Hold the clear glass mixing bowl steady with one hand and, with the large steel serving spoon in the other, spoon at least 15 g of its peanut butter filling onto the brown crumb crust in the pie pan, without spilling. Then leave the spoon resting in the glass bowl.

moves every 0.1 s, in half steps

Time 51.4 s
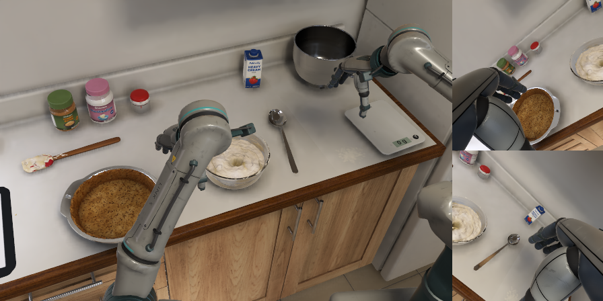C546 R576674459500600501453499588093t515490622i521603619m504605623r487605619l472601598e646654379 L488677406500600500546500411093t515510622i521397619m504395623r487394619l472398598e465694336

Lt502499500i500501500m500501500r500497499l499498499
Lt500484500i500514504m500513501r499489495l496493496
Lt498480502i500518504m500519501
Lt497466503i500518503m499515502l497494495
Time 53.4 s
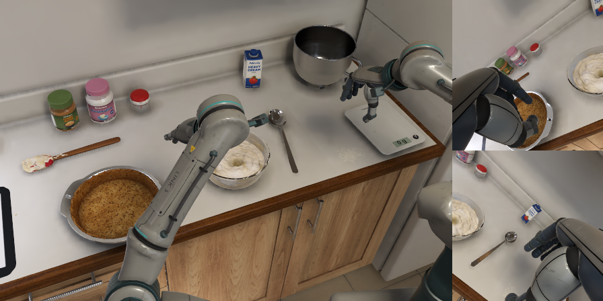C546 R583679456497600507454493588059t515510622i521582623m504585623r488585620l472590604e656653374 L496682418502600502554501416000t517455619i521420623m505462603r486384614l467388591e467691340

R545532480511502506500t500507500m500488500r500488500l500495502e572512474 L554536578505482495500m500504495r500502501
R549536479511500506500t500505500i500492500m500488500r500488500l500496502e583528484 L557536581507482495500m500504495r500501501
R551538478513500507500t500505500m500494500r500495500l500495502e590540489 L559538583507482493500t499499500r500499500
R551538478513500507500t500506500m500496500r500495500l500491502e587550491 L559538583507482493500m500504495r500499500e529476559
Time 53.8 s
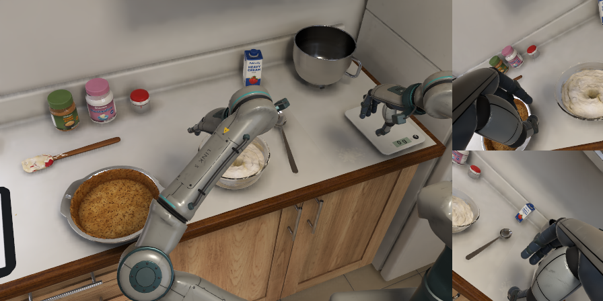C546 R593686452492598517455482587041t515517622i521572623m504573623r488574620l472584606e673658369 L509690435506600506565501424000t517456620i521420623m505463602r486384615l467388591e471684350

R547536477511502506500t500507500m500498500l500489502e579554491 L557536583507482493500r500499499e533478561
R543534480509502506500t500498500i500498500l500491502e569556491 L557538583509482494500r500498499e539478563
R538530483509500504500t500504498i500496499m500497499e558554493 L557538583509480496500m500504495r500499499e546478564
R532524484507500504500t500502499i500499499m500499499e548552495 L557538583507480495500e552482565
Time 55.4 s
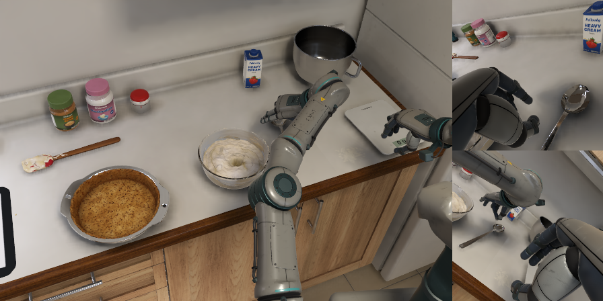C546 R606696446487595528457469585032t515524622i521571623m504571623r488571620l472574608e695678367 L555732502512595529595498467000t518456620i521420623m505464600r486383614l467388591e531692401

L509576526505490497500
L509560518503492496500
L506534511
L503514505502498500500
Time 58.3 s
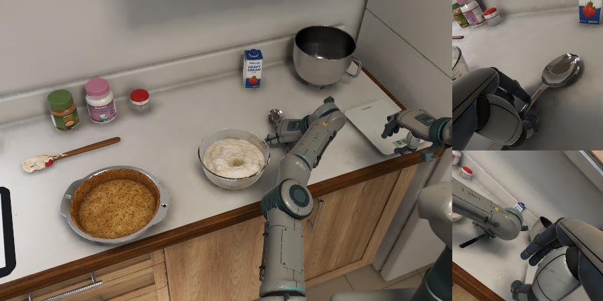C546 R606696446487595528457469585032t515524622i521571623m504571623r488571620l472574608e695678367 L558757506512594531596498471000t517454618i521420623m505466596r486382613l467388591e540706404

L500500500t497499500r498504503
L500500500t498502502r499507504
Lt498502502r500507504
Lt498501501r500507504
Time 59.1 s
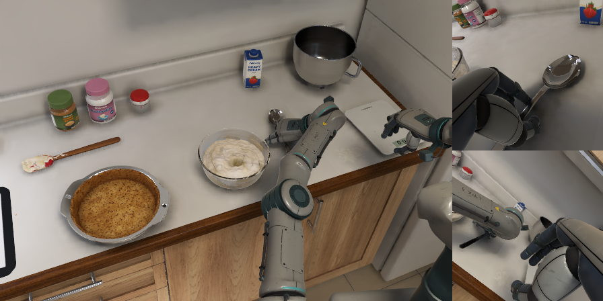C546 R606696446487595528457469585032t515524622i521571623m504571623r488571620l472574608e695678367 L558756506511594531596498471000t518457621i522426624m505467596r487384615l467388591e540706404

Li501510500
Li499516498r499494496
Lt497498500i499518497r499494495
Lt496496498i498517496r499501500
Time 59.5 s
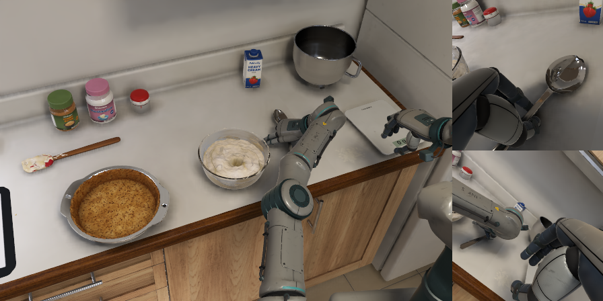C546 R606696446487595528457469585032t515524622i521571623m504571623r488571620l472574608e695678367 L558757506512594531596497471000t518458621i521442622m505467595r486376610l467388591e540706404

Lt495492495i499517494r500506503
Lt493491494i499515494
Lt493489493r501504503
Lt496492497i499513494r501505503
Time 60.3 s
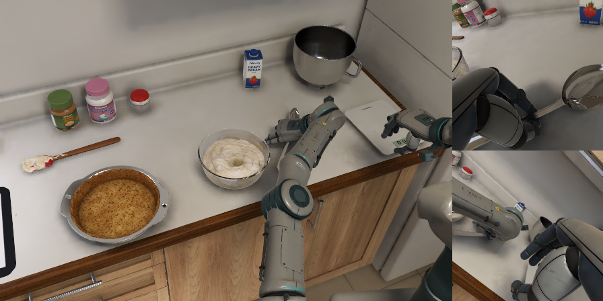C546 R606696446487595528457469585032t515524622i521571623m504571623r488571620l472574608e695678367 L558756506512594531596497471000t518461622i524452619m506469594r487385615l467388591e540706404

L502494500i499499500m503505491r498504502
L500486500i498499500m501504493r497502501
L500480500m499502496r498499499
L498476498m498502495r500496498e494494501
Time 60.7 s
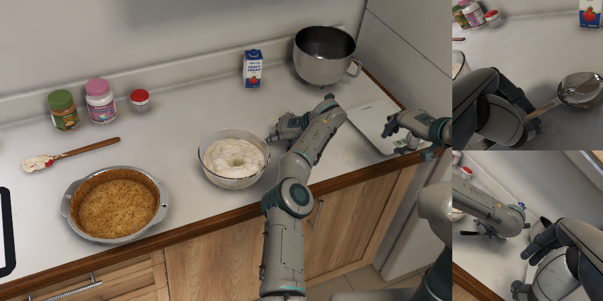C546 R606696446487595528457469585032t515524622i521571623m504571623r488571620l472574608e695678367 L558753506512594531596497471000t518460622i522448620m506469594r484387616l467388591e540704404

L500482498i498502499m497502494r501496498
Lt496493498i498504499m498502493
Lt496489496i498506498m499503493r501499499
Lt497488495i499505498m501502497
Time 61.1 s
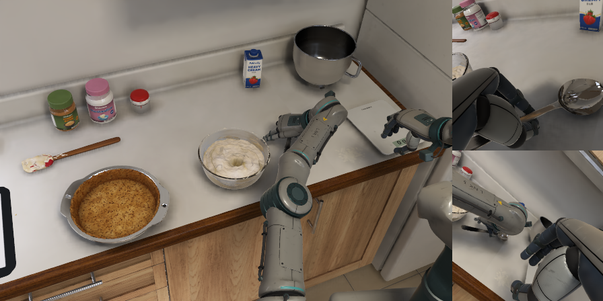C546 R606696446487595528457469585032t515524622i521571623m504571623r488571620l472574608e695678367 L558752506512594531596497471000t515459622i520448620m504469590r486384615l467388591e539704404

Lt499494498i500503499m502501501r501503501
Lt500497499m502500502r501509504
Lt500497499i501504498r501516506
Lt499497499i500503499r499518506
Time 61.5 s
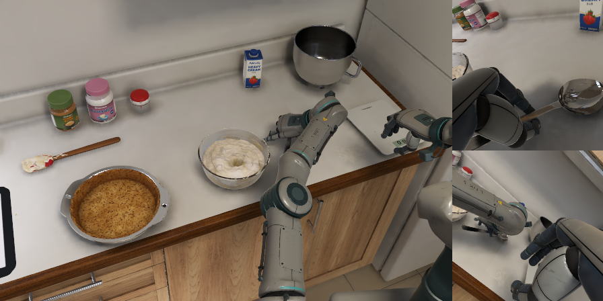C546 R606696446487595528457469585032t515524622i521571623m504571623r488571620l472574608e695678367 L558752506512594531596497471000t517459622i521448620m505470591r487395619l467388591e539704404

Li500503499r496519505
Li499506498m501499503r497519503
Li500504498m501500502r499519502
Lr502518500
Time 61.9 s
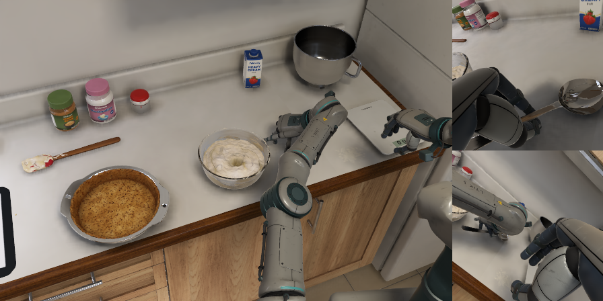C546 R606696446487595528457469585032t515524622i521571623m504571623r488571620l472574608e695678367 L558752506512594531596497471000t518460622i521448620m506470592r484419623l467388591e539704404

Lr502518499
Li500505498m500499503r503518497
Lm500498503r502518496
Lr502517495
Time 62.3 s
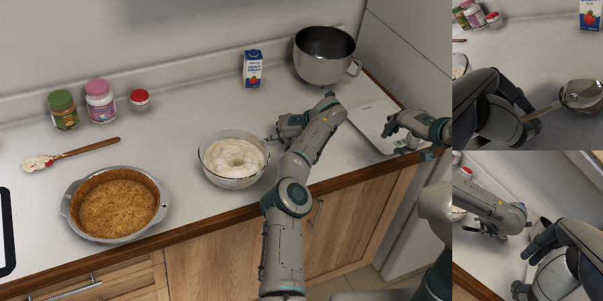C546 R606696446487595528457469585032t515524622i521571623m504571623r488571620l472574608e695678367 L558752506512594531596497471000t518460622i522448620m505470592r487441620l467388591e539704404

Li499509496m501497504r502517493
Li498512494r502516492
L498492498i498514492r502512493
L497474495500504500500i500513493r502508494
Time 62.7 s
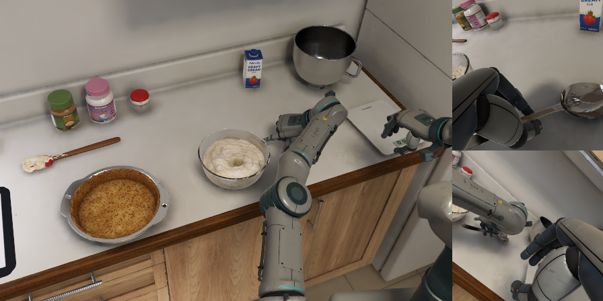C546 R606696446487595528457469585032t515524622i521571623m504571623r488571620l472574608e695678367 L558751505512594530596497471000t518462623i520452618m506469592r489459611l467388591e539704404

L491452494498506502500i501507497m500497505r501505495
L488432489495506503500i500505498r501504495
L486418487495508503500i501504499r500505494
L486412487495510503500t497492497i501507497m499497506r499505494
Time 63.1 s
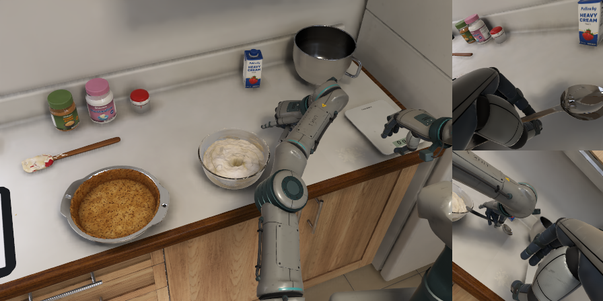C546 R606696446487595528457469585032t515524622i521571623m504571623r488571620l472574608e695678367 L555735503512595527594498465000t518462623i520450619m506470592r490463607l467388591e535696402

R494502499 L483414484495510503500t496487494i500510496r499506493e482466490
R477504502e493498517 L477414481495512503500t495483491i499513494m499496507r500507492e472466488
R459508502502498502500e482494527 L465420473493514505500t495478488i498514492m500495508
R440514504504498503500e472482527 L449434461491520506500t496475486m501494509
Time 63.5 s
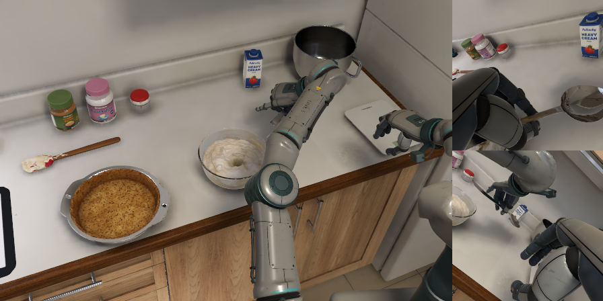C546 R600697447486595528457468585032t515524622i521571623m504571623r488571620l472574608e693678370 L549718498511597522590500456000t515461621i523453618m504470590r490464605l467388591e529688399

R424516503505498503500e460468529 L432452450489524506500t497471484i497512493m502493511
R409520505505498503500e446462534 L422472442487524506500
R403520505505496503500e438462537 L414490438486526507500
R405522506505496503500e434466536 L414500438488526508500t499497500i499503499m500500502
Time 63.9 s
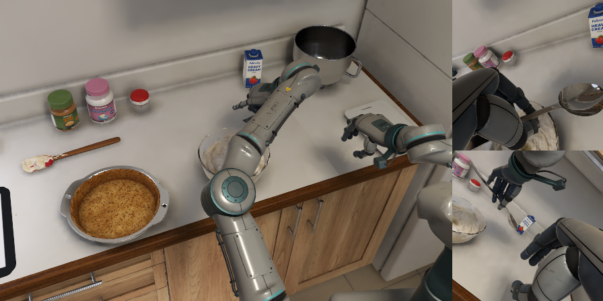C546 R581701448483594531456465582032t515524622i521571623m504571623r488571620l472574608e682670377 L532713485508599511580500440000t517459621i522450619m506470591r490464604l467388591e507682391

R405524506507496505500e428470537 L415502436488526508500t499495499i499503499m499499503
R405528504509496506500e428476537 L417502435486526509500t498492498i499504498m499499504
R405530504509496506500e422478532 L415500434486526509500t497486496i499508496m500498506
R409536505511496506500e423484528 L417502437486526507500t497482494i499512494m501497508
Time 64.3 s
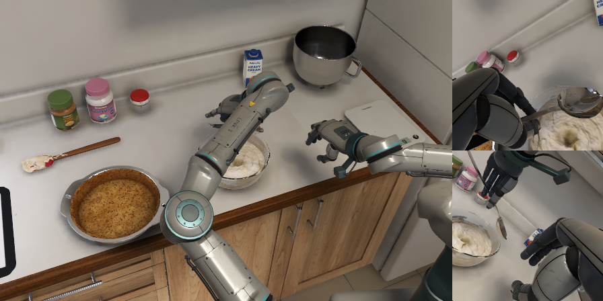C546 R559708449479591536455458579032t515524622i521571623m504571623r488571620l472574608e666664384 L513713470502600501566499425000t516460623i521450619m505470591r490466603l467388591e487685378

R411544505511494508500 L418502439486524507500t497479491i499515492m501496509
R413546505513492509500 L427500447486522507500
R420548505515492509500 L441502456489518506500
R428546504515492509500 L458502467493514505500t499495496i500505498m500499501
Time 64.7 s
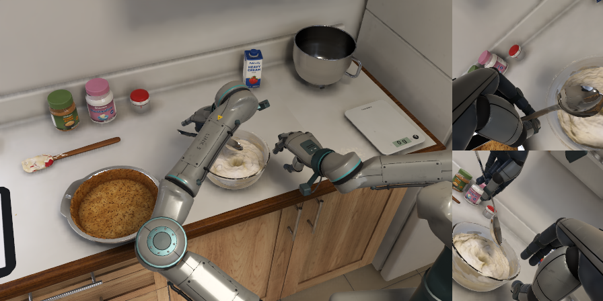C546 R541718450472586543453449572032t515524622i521571623m504571623r488571620l472574608e650665392 L498713459497600493554496416000t516460623i520450619m505470591r490466603l467388591e476689367

R436538504513494509500 L472500478495508503500t499492494i500508497m500498502
R451530502509496508500 L486498489t499489492i500510496m501497503
R467522502505496505500 L496500497498502500500t498485491i499511496m501496506
R485510503504498503500 L502500500t498489495i500508496m501494508
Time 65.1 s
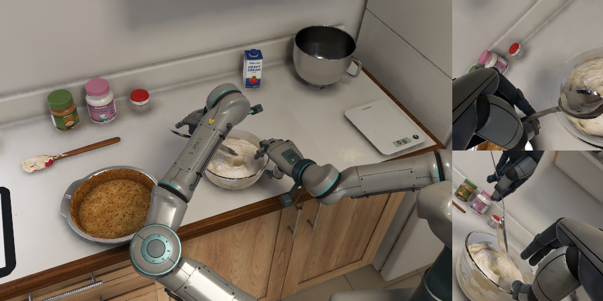C546 R531723451467582546453443567032t515524622i521571623m504571623r488571620l472574608e641671398 L495713457496600492551495414000t517460620i519450619m505471590r490467602l467388591e474691363

Lt499493499i500505498m501493511
Lt499495500i502503499m501492512
Lt498494499i499504498m500491512
Lt495490497i498505497m499491512
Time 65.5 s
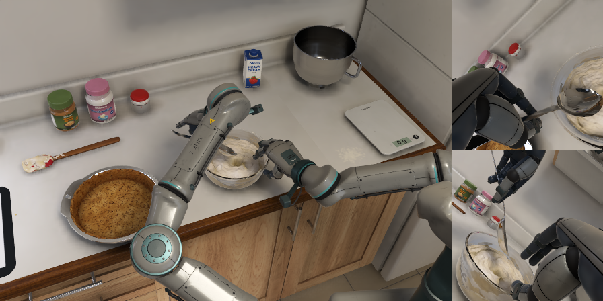C546 R530723451467582547453442567032t515524622i521571623m504571623r488571620l472574608e640671398 L496713457496600492551495414000t519460622i521448620m507469592r490466602l467388591e474691364

Lt492486495i498505497
R495516503 Lt490483493i499509495m498492511
R489536506 Lt489481491i500515493
R486546511 Lt490480488m498495509
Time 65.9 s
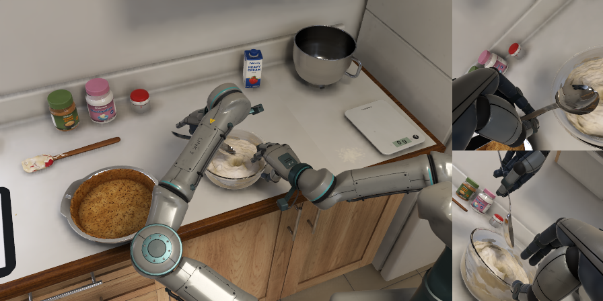C546 R529728452467582547453443567032t515524622i521571623m504571623r488571620l472574608e638673400 L496713457496600492551495414000t515458622i520448619m504468592r490466603l467388591e474691364

R485546513
R488542510
R492534509
R494530509
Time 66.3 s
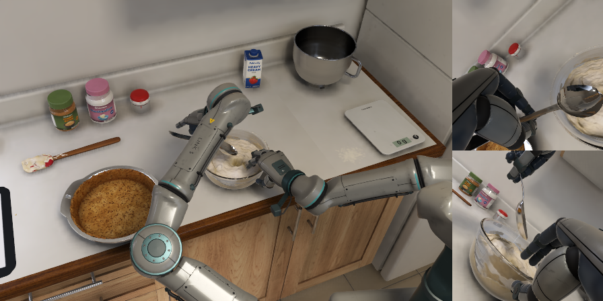C546 R527737455467582547453443567032t515524622i521571623m504571623r488571620l472574608e635679403 L496713457496600492551495414000t512458621i520450619m502469591r490465603l467388591e474691364

R494530509
R496522507
hold
hold
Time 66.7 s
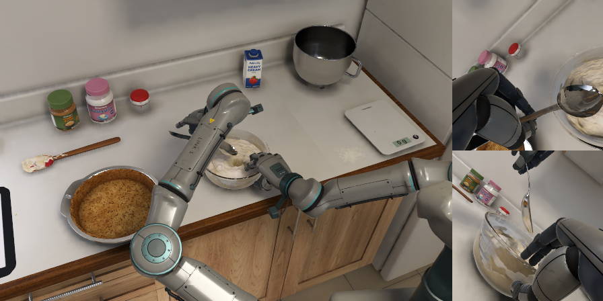C546 R526741456467582547453442567032t515524622i521571623m504571623r488571620l472574608e633682405 L496713457496600492551495414000t512458621i520450619m502469591r490465603l467388591e474691364

hold
hold
Rt500504500i500495500m500496500r500496500l500498500
Rt500506500i500492500m500494500r500494500l500497500
Ri500492499l500496500
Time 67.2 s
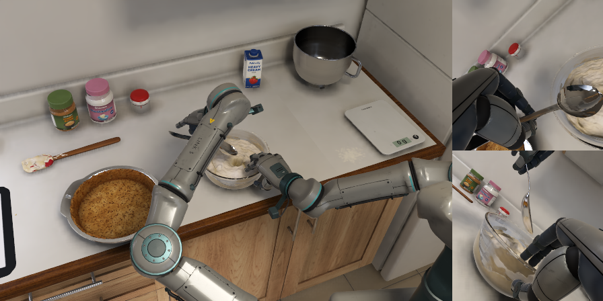C546 R526741456467582547453442567025t515527622i521567623m504568623r488568620l472572608e633682405 L496713457496600492551495414000t512458621i520450619m502469591r490465603l467388591e474691364

Rt500505500i500492499m500494500r500494500l500495500
Rt500505500m500494500r500494500l500495500
Rt500505500m500494500r500494500l500495500
Rt500505500i500497500m500494500r500494500l500495500
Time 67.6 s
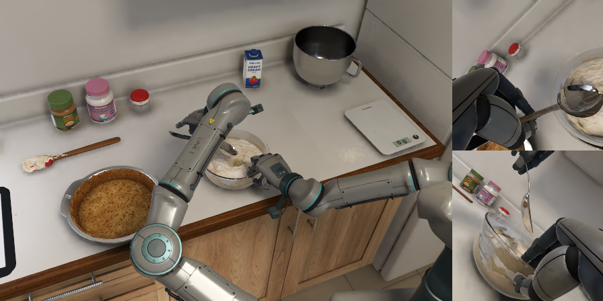C546 R526740456467582547453442567012t515533622i521559622m504561623r488561620l472566608e633682405 L496713457496600492551495414000t512458621i520450619m502469591r490465603l467388591e474691364

Rt500505500i500496499m500494500r500494500l500495500
Rt500505500i500495499m500494500r500494500l500495500
Rt500500499i500496499m500494500r500499500l501499500
Ri500497499
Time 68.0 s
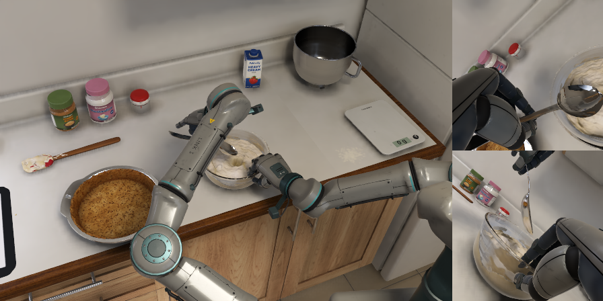C546 R526740456467582547453442567005t515535623i521555621m504554623r487557621l472562608e633682405 L496713457496600492551495414000t512458621i520450619m502469591r490465603l467388591e474691364

Rt501506498i499500500m500499499r500497499l501498500
Rt501512496i500498499m500499498l500498500
R500500498t502517495i500495499m500497498r500496499l499497500
Rt502518494i500493498m500496498r501495498l500496500
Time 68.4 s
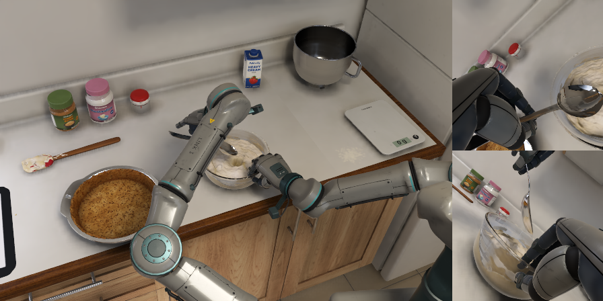C546 R526740456467582547453442567002t515537622i521554621m504553623r487557620l472562608e633682405 L496713457496600492551495414000t512458621i520450619m502469591r490465603l467388591e474691364

Rl500495499
Rt502516494
Rl501497500
Rm501496498l501500500
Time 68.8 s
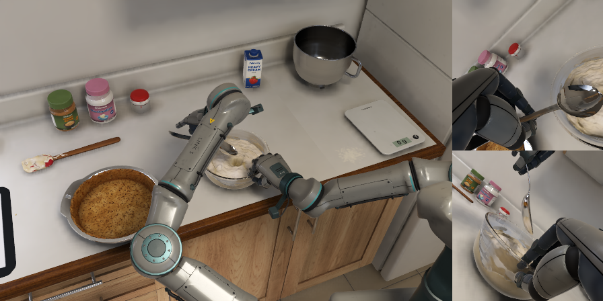C546 R526740456467582547453443567002t515537622i521554621m504553623r487557620l471560608e633682405 L496713457496600492551495414000t512458621i520450619m502468591r490465603l467388591e474691364

Rl501501500 L500500500
Rl500498500 L502510502500494498500
L505522505499490494500
L511538508498484489500e502512513
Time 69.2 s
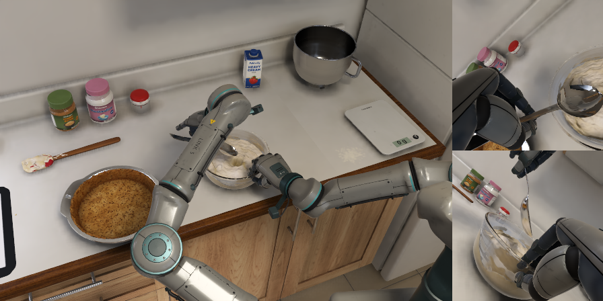C546 R526740456467582547453443567002t515537622i521554621m504553623r487557620l472560608e633682405 L496716458498600491554494416000t512458621i520450619m502468591r490465603l467388591e474691364

L512550513497480485500
L514556513499484485500
L514556513500490490500
L510554510501494494500
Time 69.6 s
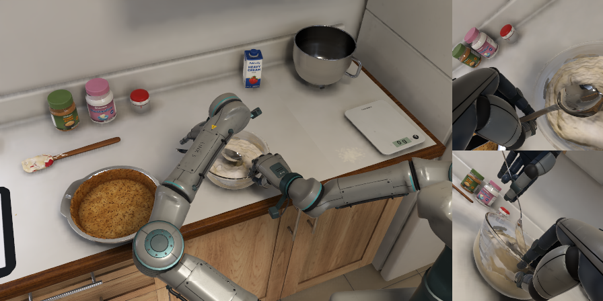C546 R526740456467582547453443567002t515537622i521554621m504553623r487557620l471560608e633681405 L499727460509599490563487423000t512458621i520450619m502468591r490465603l467388591e474694367

L510552510503498495500
L510550510504498493500
Rl501497500 L510544510504498489500
L510534510509496485500
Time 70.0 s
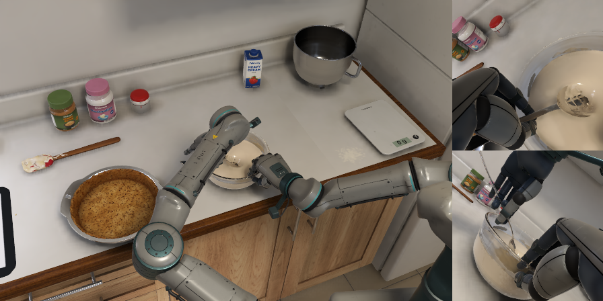C546 R526740456467582547453443567002t515537622i521554621m504553623r487557620l472560608e633681405 L502738463515599492564484424000t512458621i520450619m502468591r490465603l467388591e474697367

L512528513512496482500e488524489
L510520512514498478500e485528485
L508510510519498477500t506496499i501506498m503501502
L507498505521498476500t510494498i501509496m503502502
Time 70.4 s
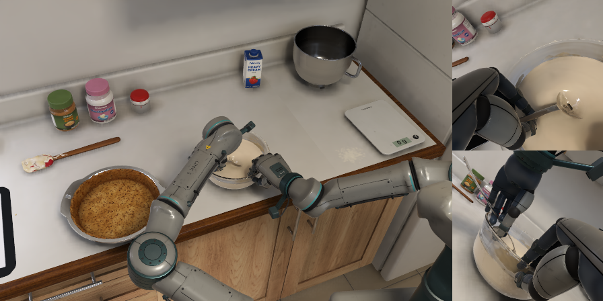C546 R526740456467582547453443567002t515537622i521554621m504553623r487557620l472559608e633681405 L505743466530595503563483424000t513459621i520450619m503469591r490466603l467388591e471702364

L505490503523498474500t512491497i500513494m503502503
L500488500525500474500t510486495i498514493m503501504
L496488497525500474500t506482493i498515492m503498506
L493486495525500476500t503477490i498516491m502495507r500503496
